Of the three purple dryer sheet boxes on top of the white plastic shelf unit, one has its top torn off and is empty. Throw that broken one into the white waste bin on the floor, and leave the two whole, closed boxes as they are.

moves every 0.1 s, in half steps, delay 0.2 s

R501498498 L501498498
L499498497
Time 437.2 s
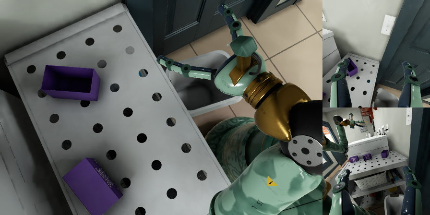C576 R614599349407507463464516592083t500451596i500549597e683629319 L512564288441529576576486564083t500550596i500451597e531604222

L487500499502496497500
L464502497508490491500e501508510
L439508495511484486500e502516520
L418518496512478481500e502520527
L401534497510474476500e503522533
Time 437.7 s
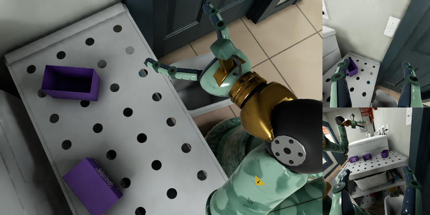C576 R614599349407507463464516592083t500451596i500549597e683629319 L506565288439529574571480567083t500550596i500451597e531605222

L390554500509472470500e503524540
L386578505506468468500e504526547
L390600509498468468500e503524552
L404616518493470470500e505520557
L422628527486474470500e506518563
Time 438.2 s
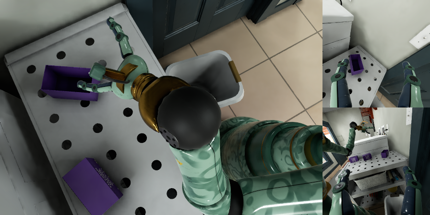C576 R614599349407507463464516592083t500450596i500549597e683629319 L474584288430544556540458582083t500550596i500451597e532613235

L443634535480480471500e505512564
L464630539475486475500e506508563
L482618541472490480500e508504559
R504500498 L496602537473494483500e507500554
L505582534475498487500e506498546
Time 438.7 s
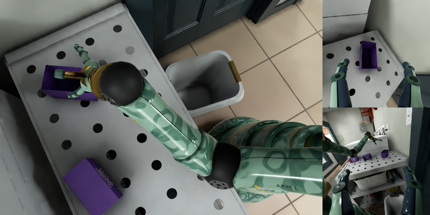C576 R614599349407507463464516592083t500450596i500549597e683629319 L459617297436568535516467593083t500550596i500451597e534616249

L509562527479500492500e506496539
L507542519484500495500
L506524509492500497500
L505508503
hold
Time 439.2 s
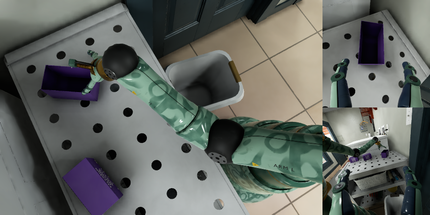C576 R614599349407507463464516592083t500450596i500549597e683629319 L460636304442579519512485598083t500550596i500451597e535615260

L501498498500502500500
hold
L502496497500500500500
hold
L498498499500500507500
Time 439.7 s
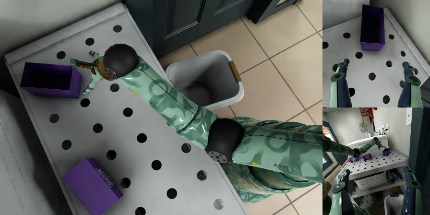C576 R614599349407507463464516592083t500450596i500549597e683629319 L460637305442579519513485598083t500550596i500451597e535615260

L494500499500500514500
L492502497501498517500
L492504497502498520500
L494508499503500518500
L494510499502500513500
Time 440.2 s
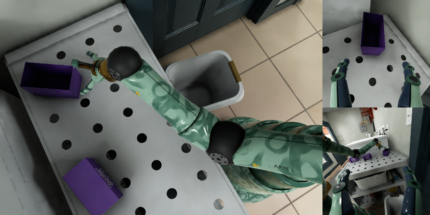C576 R614599349407507463464516592083t500450596i500549597e683629319 L458637304433572519513486598083t500550596i500451597e537618259

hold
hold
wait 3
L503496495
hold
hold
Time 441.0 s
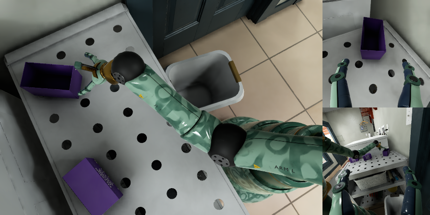C576 R614599349407507463464516592083t500450596i500549597e683629319 L457639304429568519514487598083t500550596i500451597e538619258

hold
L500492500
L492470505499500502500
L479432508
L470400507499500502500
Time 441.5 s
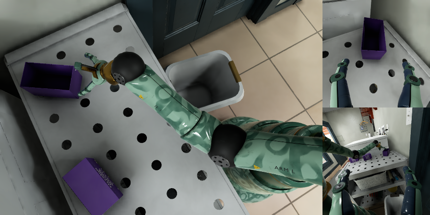C576 R614599349407507463464516592083t500450596i500549597e683629319 L457638304429568519514487598083t500550596i500451597e538619258

L470392503e462440519
L479412496e469448511
L490450494
hold
hold
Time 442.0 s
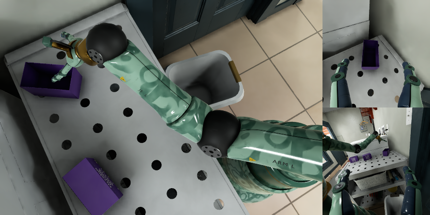C576 R614599349407507463464516592083t500450596i500549597e683629319 L449614305428567519514488598083t500550596i500451597e529605263

L503498499
hold
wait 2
R503508499e507504504 L501508498e504512512
R503524499e515514507 L501524498e510530522
R503538499e515526507 L503538499e510544525
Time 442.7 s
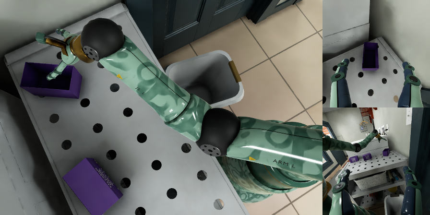C576 R614599349407507463464516592083t500450596i500549597e683629319 L449613305428567519514488598083t500550596i500451597e529605263

R501548498e512534503 L503546499e511550524
R501550498e511536502 L503548499e510550522
R501544498e508536505 L504544498e509546520
R501536498e506534506 L502536497e506542518
R503536499e506534506 L501534498e504540517
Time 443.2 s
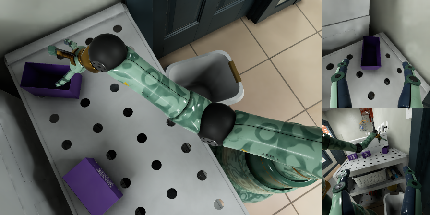C576 R614613349407507463464516592083t500450596i500549597e687638319 L449627305428567519514488598083t500550596i500451597e533620270

R503536499e507534507 L503536499e504542519
R502532497e508534510 L503530499e507540523
R502518497e507526511 L502516497e504530524
Re504510509 Le504512519
hold
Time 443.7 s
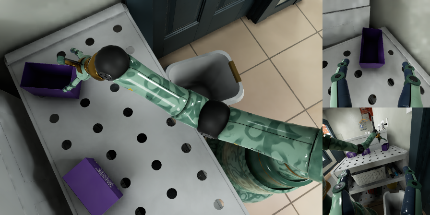C576 R614621349407507463464516592083t500450596i500549597e689646321 L449636305428567519514488598083t500550596i500451597e534629274

hold
hold
hold
hold
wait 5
L493514500502498501500
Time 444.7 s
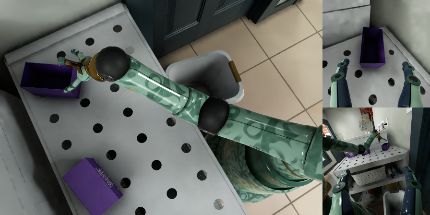C576 R614621349407507463464516592083t500450596i500549597e690647322 L449636305428567519514488598083t500550596i500451597e534631276

L482530503
L473544502
L471552501
L476546501
L481536500502498501500t500498500i500503500
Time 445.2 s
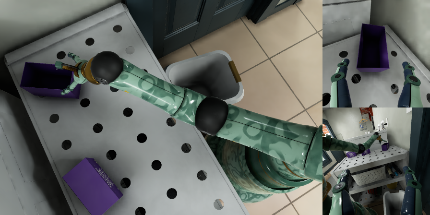C576 R614621349407507463464516592083t500450596i500549597e690647322 L443645306428567519513487598083t500550596i500451597e532629275

L488526500t500495502i500508503
L494516499500500500500t500498500i500502500
Lt500495501i500508502
L503500499t500501499i500498499
hold
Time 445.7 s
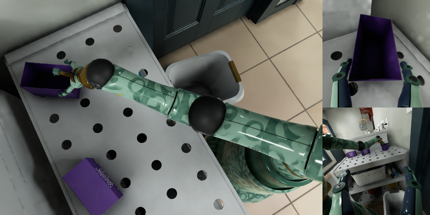C576 R614621349407507463464516592083t500450596i500549597e690647321 L440652306427566518513487598080t500546597i500456598e530625275

Lt500497499i500500498
Li500502499
Lt500495499i500503499
Lt500496500i500504500
Li500505500
Lt500498500i500505500
Lt500500501i500503501
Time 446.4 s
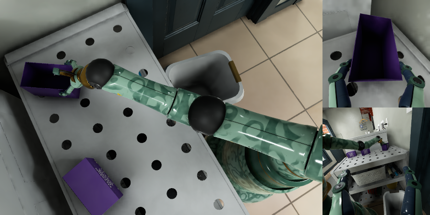C576 R614621349407507463464516592083t500450596i500549597e690647321 L440652306428566518513487598069t500540596i500460597e530624275

Lt500493501i500512501
Lt500486501i500521500
Lt500484501i500524500
Lt500484500i500525498
Lt500484500
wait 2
L504480498
L506460499
L515440502497504501500
L527426505494508499500
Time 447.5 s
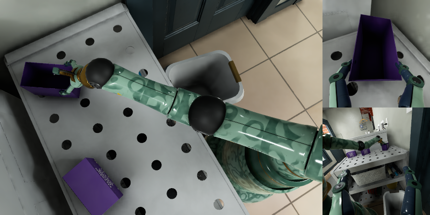C576 R614621349407507463464516592083t500450596i500549597e690647321 L440650306428566518513487598065t500537597i500462597e530624275

L552428511488514497500
L575442519482520498500
L589466523480524497500
L596486527479528496500
L597494525477530495500e532538501
